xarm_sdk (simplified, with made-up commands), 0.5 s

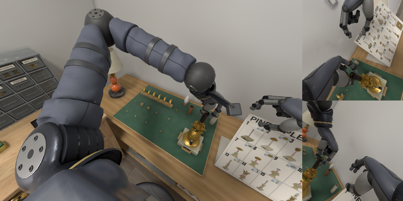R 503 -94 328, 36 35 -86, 61 61 50, 39, tips 15 20 124, 24 74 125, 6 75 125, -10 40 66, -22 39 60. L 457 44 268, 1 1 -100, -89 46 -1, 1, tips 1 -36 125, 29 -59 125, 7 -45 69, -10 -42 62, -22 -41 56. Base. Camera 113 51 612, 55 44 -71, 63 -78 0
right.set_servo_cartesian([502.8, -94.3, 327.7, 149.8, 0.1, 134.7])
right.set_gripper_position(350)
right.move_thumb(14.7, 19.8, 124.0)
right.move_index(23.9, 73.9, 125.3)
right.move_middle(5.9, 74.6, 125.0)
right.move_ring(-9.6, 40.4, 65.7)
right.move_little(-21.6, 38.7, 59.7)
left.set_servo_cartesian([456.6, 43.8, 267.8, -179.7, 0.7, -117.3])
left.set_gripper_position(9)
left.move_thumb(1.4, -35.7, 125.0)
left.move_index(29.0, -58.6, 125.3)
left.move_middle(6.6, -44.8, 69.2)
left.move_ring(-9.9, -42.0, 61.7)
left.move_little(-21.7, -41.0, 55.9)
base.move(0.0, 0.0, 0.0)

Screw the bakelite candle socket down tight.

right.set_servo_cartesian([503.0, -94.2, 327.6, 149.8, 0.1, 134.7])
right.move_thumb(13.9, 20.3, 124.1)
right.move_index(23.9, 74.4, 125.3)
right.move_middle(5.9, 74.4, 125.0)
right.move_ring(-9.7, 40.4, 65.8)
right.move_little(-21.5, 38.8, 59.7)
left.set_servo_cartesian([456.8, 43.6, 267.5, -179.7, 0.7, -117.3])
left.set_gripper_position(91)
left.move_thumb(16.6, -30.8, 124.4)
left.move_index(14.7, -64.9, 125.4)
left.move_middle(6.6, -44.9, 68.5)
left.move_ring(-9.9, -42.0, 61.8)
left.move_little(-21.1, -41.0, 55.0)
base.move(0.1, 0.0, 0.0)
